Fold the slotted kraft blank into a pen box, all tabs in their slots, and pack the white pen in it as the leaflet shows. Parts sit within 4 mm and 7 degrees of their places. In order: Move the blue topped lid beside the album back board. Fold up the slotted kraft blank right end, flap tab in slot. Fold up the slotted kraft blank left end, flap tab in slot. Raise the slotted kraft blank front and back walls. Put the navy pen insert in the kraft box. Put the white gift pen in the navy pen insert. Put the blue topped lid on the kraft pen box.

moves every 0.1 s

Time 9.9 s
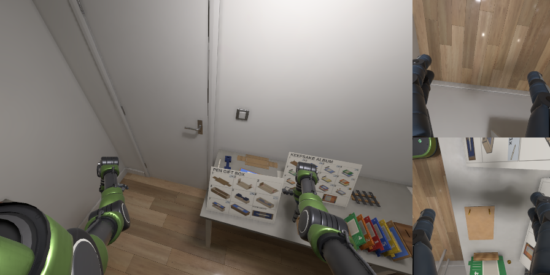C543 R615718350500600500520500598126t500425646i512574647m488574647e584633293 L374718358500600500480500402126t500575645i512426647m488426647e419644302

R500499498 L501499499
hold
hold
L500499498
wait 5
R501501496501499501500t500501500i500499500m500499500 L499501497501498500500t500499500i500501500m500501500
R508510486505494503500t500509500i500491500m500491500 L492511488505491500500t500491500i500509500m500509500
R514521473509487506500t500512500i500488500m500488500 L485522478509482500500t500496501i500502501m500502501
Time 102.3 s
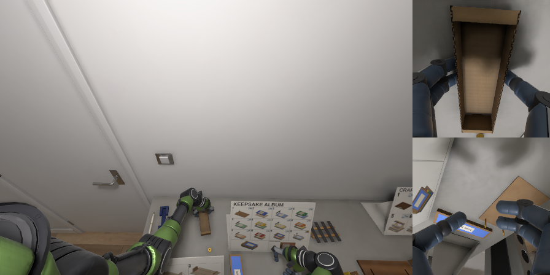C543 R584736287476597492558508419036t500473630i512526630m488526631e545663221 L494757356501600500599500512053t500535645i512465647m488465647e455659281

R502500498
hold
hold
hold
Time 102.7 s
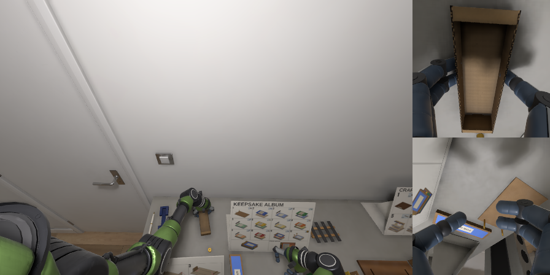C543 R585736287476597491558507419036t500473630i512526630m488526631e545663221 L494757356501600500599500512053t500535645i512465647m488465647e455659281

hold
R499500500
L499499500
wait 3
Lt500494499i500507499m500507499
Lt500499500i500501500m500501500
Lt500501500i500499500m500499500
Lt500502500i500497500m500497500
Lt500503500i500496500m500496500
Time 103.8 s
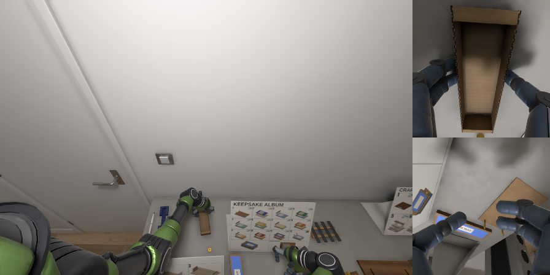C543 R585736287476597491558507419036t500473630i512526630m488526631e545663221 L494757356500600500599500512056t500537645i512463647m488464647e455659281

Lt500506500i500494500m500494500
Lt500510500i500491500m500490500
hold
hold
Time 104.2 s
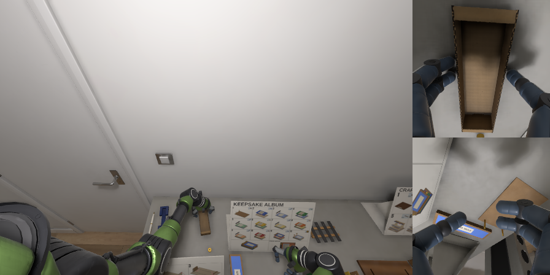C543 R585736287476597491558507419036t500473630i512526630m488526631e545663221 L494757356500600500599500512073t500546645i512455647m488455647e455659281

hold
hold
hold
L500495499
L500484499
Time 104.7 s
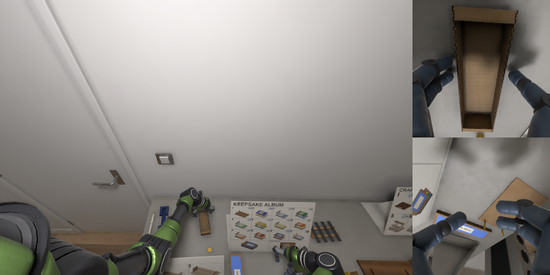C543 R585736287476597491558507419036t500473630i512526630m488526631e545663221 L494756356501600500599499512077t500547645i512453647m488453647e455659281

L499473499
L499466498
L499468499
L499479498
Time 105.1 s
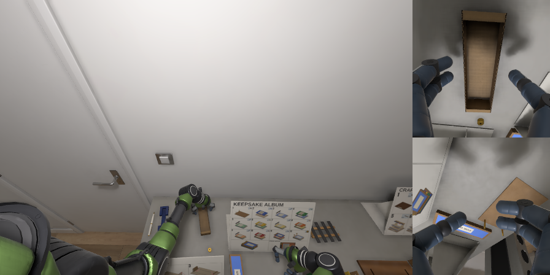C543 R585736287476597491558507419036t500473630i512526630m488526631e545663221 L494746356501600500599499512077t500547645i512453647m488453647e454661276

hold
hold
hold
hold
